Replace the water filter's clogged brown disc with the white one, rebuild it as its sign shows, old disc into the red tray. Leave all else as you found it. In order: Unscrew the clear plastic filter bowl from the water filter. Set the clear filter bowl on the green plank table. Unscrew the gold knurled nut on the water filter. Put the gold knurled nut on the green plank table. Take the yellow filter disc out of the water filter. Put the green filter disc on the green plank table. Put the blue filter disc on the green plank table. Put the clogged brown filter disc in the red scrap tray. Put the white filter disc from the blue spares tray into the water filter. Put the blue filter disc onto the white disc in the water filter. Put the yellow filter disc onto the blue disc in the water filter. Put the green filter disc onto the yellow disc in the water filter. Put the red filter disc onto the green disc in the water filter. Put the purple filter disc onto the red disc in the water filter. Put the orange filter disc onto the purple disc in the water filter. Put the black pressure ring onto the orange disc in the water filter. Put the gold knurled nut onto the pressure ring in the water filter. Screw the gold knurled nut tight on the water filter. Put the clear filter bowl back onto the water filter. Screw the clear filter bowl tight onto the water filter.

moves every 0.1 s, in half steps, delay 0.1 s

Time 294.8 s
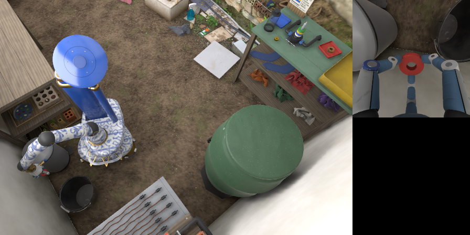C566 R235948329500600500530500404046t500470646i527516646m473516646e291837361

R512480497
R523458492
R536434489
R546416486
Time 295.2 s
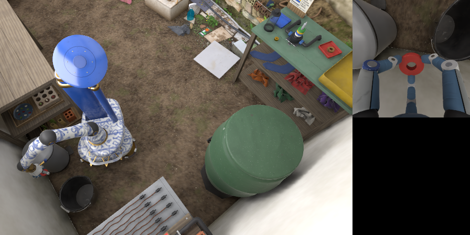C566 R239940328500600500530500404046t500470646i527516646m473516646e297832364

R552408487
R554410484
R558414484500496500500
R564418482500494500500
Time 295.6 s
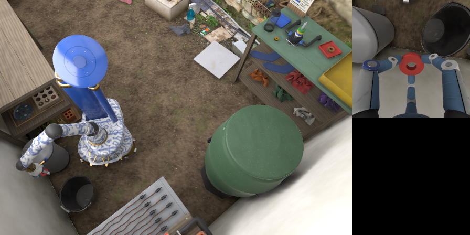C566 R251920325500600500531500405046t500470646i527516646m473516646e309823372

R569420481502494500500
R573424478501492498500
R577428479500490498500
R581432478500490498500
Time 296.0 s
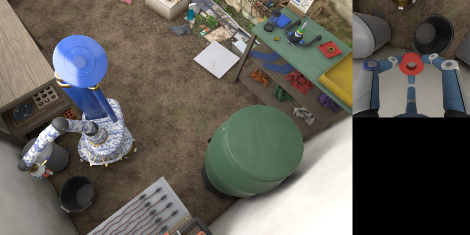C566 R267903320500600500536500407046t500470646i527516646m473516646e319818380

R581434476502488500500
R581434476502488500500
R582434475500488498500i473486487m526483487
R581436476500488498500
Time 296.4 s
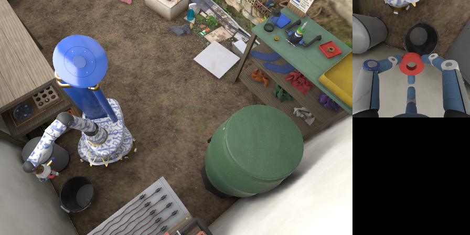C566 R285889315499600500544500410046t500470646i527516646m473516646e325816386

R581434476500488498500
R581434476500490498500
R581434476500490498500
R581434476500488498500
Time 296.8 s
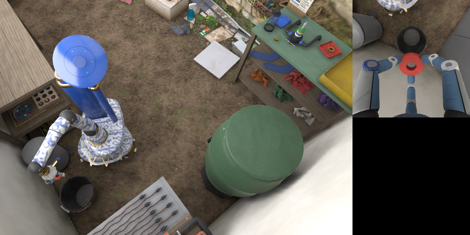C566 R303875310500600500552500414046t500470646i527516646m473516646e328815388

R581436478502488500500
R577440479502490500500
R562450483500492498500
R544464487500492498500
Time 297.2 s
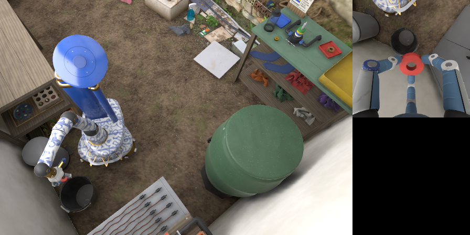C566 R319861306500600500558500419046t500470646i527516646m473516646e330816385

R525480492
hold
hold
hold
hold
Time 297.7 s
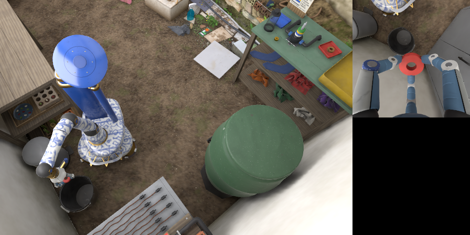C566 R322859305500600500560500420046t500470646i527516646m473516646e330816384

hold
R500496500i474484487
R500490500e502490500
R500482500e502478501
R500474500e500470502
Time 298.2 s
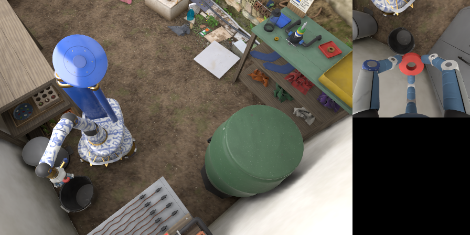C566 R322857305500600500560500420046t500470646i527516646m473516646e330814384

R500468500e500466500
R500460500e500462500
R500454500e500460498
R500448500e500460498
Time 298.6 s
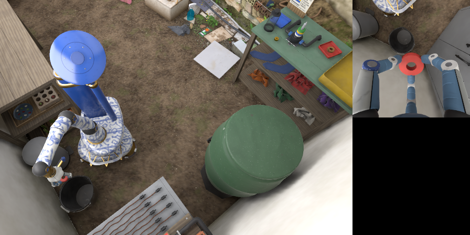C566 R322848305500600500560500420046t500470646i527516646m473516646e330806383

R500452500e500460498
R500458500e500460500
R500462500e500460500
R500460500e500460500
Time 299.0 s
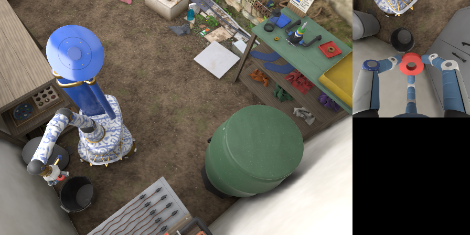C566 R322838305500600500560500420046t500470646i527516646m473516646e330797383

R500458500e500460500
R500458500e500460500
R500460500e500460500
R498462500e500460500
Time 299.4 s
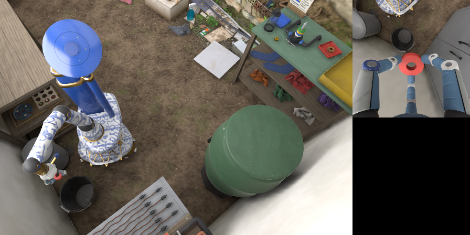C566 R322829305500600500560500420046t500470646i527516646m473516646e330788383

R500460500e500460500
R500460500e500460500
R500462500e500460500
R500462500e500460500
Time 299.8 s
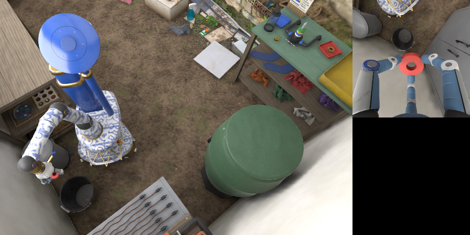C566 R322821305500600500560500420046t500470646i527516646m473516646e330780383

R500460500e500460500
R500460500e500460500
R500456500e500460500
R500458500e500460500
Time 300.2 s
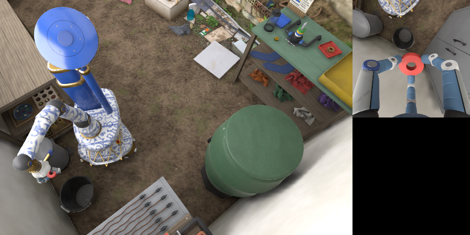C566 R322812305500600500560500420046t500470646i527516646m473516646e330771383

R500462500e500460500
R500462500e500458500
R500458500e500458500
R500456500e500458500
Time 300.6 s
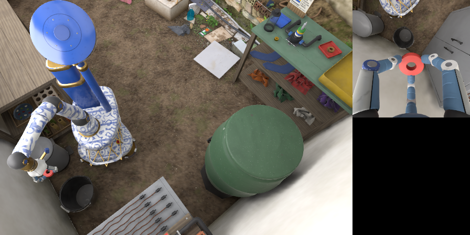C566 R322803305500600500560500420046t500470646i527516646m473516646e330762383

R500456500e500458500
R500458500e500458500
R500460500e500458500
R500458500e500460500
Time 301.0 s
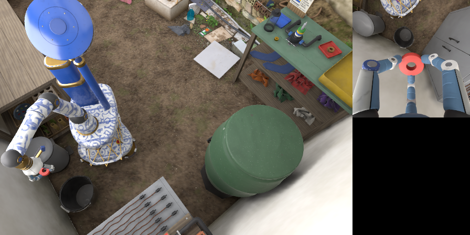C566 R322794305500600500560500420046t500470646i527516646m473516646e330753383

R500458500e500460500
R500460500e500460500
R500460500e500460500
R500460500e500460500
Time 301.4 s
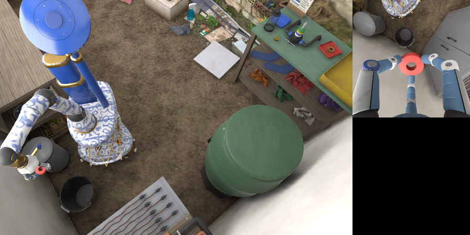C566 R322785305500600500560500420046t500470646i527516646m473516646e330744383

R498460500e500460500
R498462500e500458500
R500466500e500458502
R502472500e501460504
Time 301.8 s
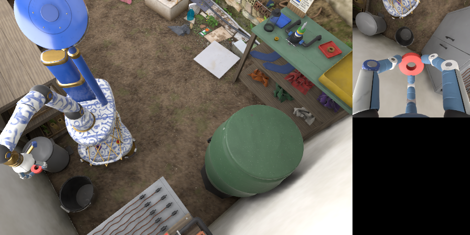C566 R322777305500600500560500420046t500470646i527516646m473516646e330735383

R500480500m527484486e500472502
R500488500e500486500
hold
R500496500
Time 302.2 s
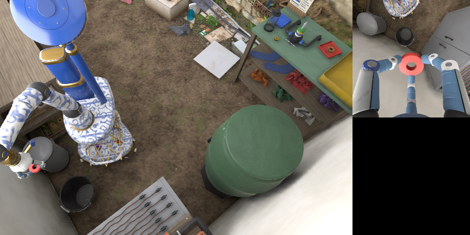C566 R322774305500600500560500420046t500470646i527516646m473516646e330731384

hold
hold
hold
B500501502
B501505506
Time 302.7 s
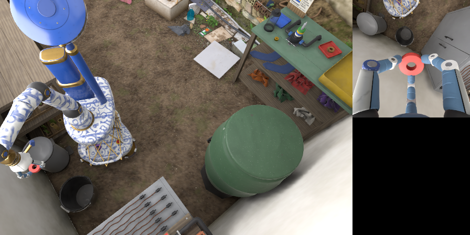C566 R322774305500600500560500420046t500470646i527516646m473516646e331731384

B501511512
B502516518
B502521524
B503526530
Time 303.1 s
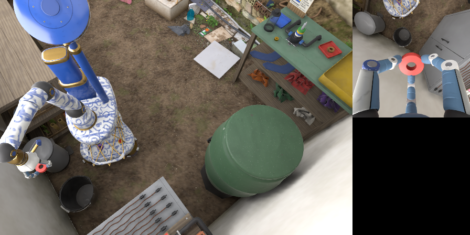C566 R334774305500600500564500423046t500470646i527516646m473516646e339731384

B503531535
B503535541
B503539545
B503543550
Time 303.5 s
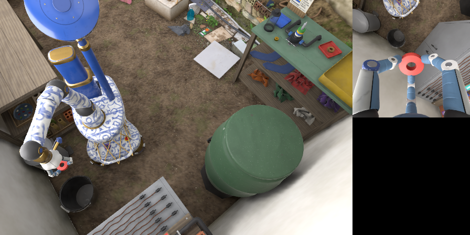C566 R362774309500600500573500431046t500470646i527516646m473516646e357731388

B504548555
B504551558
B504554561
B504556564
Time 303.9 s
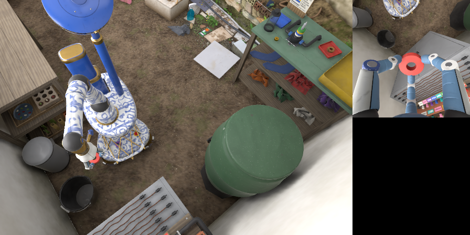C566 R403774320500600500584500445046t500470646i527516646m473516646e384731397

B504558567
B503560570
B503561570
B504562571
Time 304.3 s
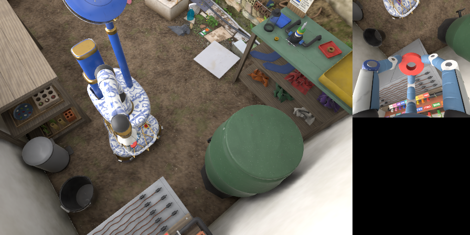C566 R446774342500600500593500464046t500470646i527516646m473516646e412731413

B504562572
B504562571
B504562571
B504560569
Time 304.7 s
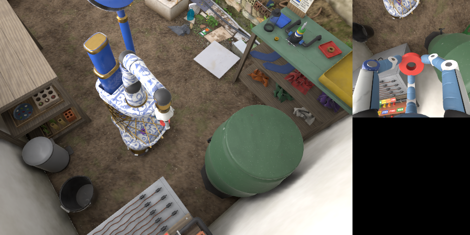C566 R487774374500600500599500485046t500470646i527516646m473516646e438731436

B504559568
B504558567
B503556564
B503553561
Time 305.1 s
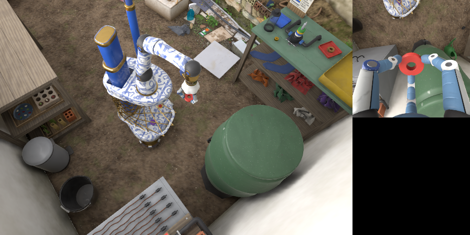C566 R517774411500600500600500505046t500470646i527516646m473516646e456731462

B504550557
B504546553
B503543549
B503538544
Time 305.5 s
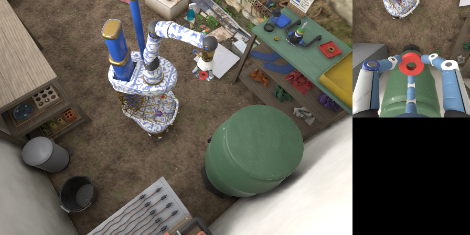C566 R535774445500600500598500521046t500470646i527516646m473516646e467731485

B503534539
B503529533
B503524528
B502519522
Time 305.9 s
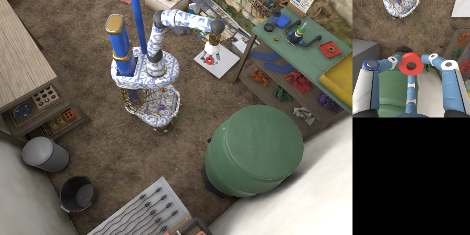C566 R544774468500600500595500531046t500470646i527516646m473516646e472731501

B501514517
B501509510
B501504505
B502500502
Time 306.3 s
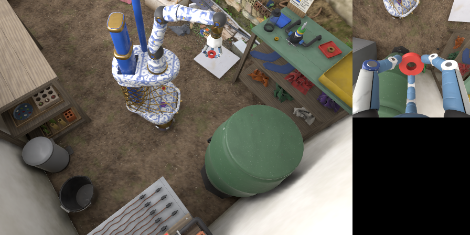C566 R547774476500600500594500535046t500470646i527516646m473516646e474731506

B504498502
B508498503
B511497506
B515496508
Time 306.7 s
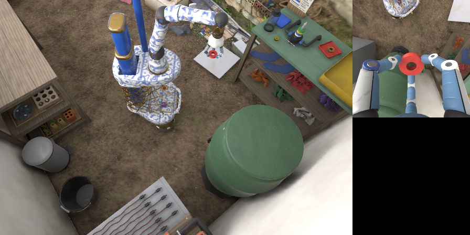C566 R550774476500600500593500536046t500470646i527516646m473516646e477731506

B518496510
B521495511
B524494513
B527493514
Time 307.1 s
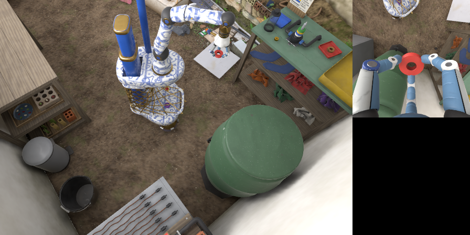C566 R560774477500600500592500539046t500470646i527516646m473516646e486731504

B529492516
B532492518
B535491519
B538491520
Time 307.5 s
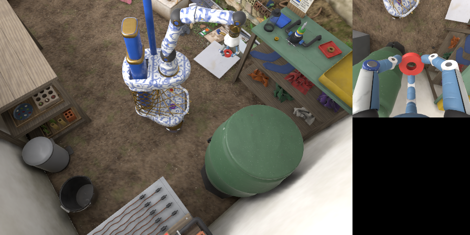C566 R575774478500600500590500544046t500470646i527516646m473516646e500731501

B540490521
B542489522
B543489523
B545489524
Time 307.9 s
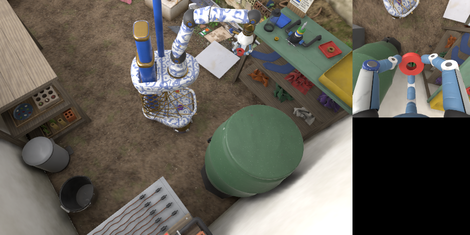C566 R595774481500600500587500550046t500470646i527516646m473516646e518731499

B547489525
B549488526
B549488526
B550488527
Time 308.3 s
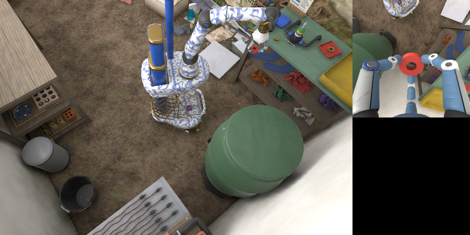C566 R618774487500600500583500556046t500470646i527516646m473516646e540731499

B551488528
B551487528
B551487527
B551487527
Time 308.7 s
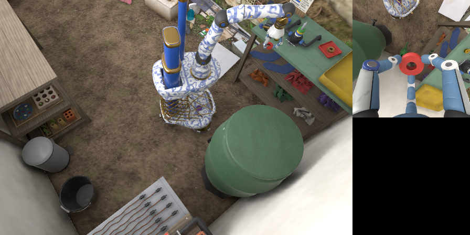C566 R641774495500600500578500563046t500470646i527516646m473516646e563731500

B551488527
B550488527
B550488527
B549488526
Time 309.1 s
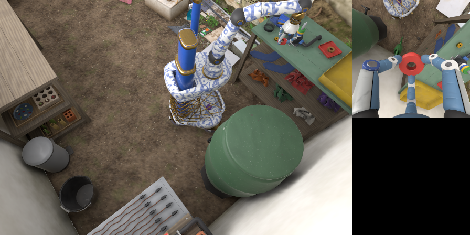C566 R664774504500600500572500569046t500470646i527516646m473516646e585731503

B548488525
B547488525
B545489524
B543490523
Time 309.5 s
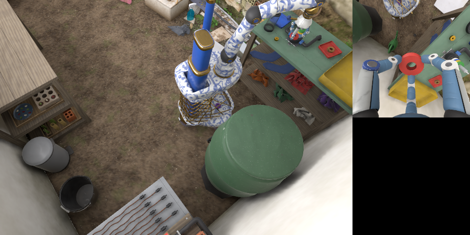C566 R684774515500600500567500574046t500470646i527516646m473516646e606731508

B541490522
B539490521
B537491520
B534491519
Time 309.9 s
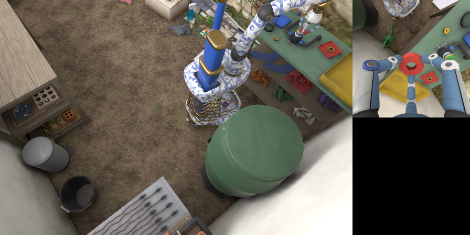C566 R701774525500600500562500579046t500470646i527516646m473516646e622731513

B531492517
B529493515
B526493514
B523494513
